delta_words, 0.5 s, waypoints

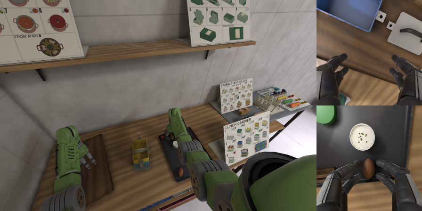R 109 807 569, 0 100 0, -97 0 -22, 32, tips 18 -24 147, 18 24 147, -18 24 147, -18 -24 147. L -449 738 351, 0 100 0, -77 0 64, 105, tips 18 61 147, 18 -60 147, -18 -61 147, -18 61 147. Base. Camera 1689, 0 65 76, 100 0 0

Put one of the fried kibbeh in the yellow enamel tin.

R right 0 tipaway 0 close 14t500509500i500493500m500492500r500508500 L right 0 open 1t500500500i500500500m500501500r500500500 B500500500
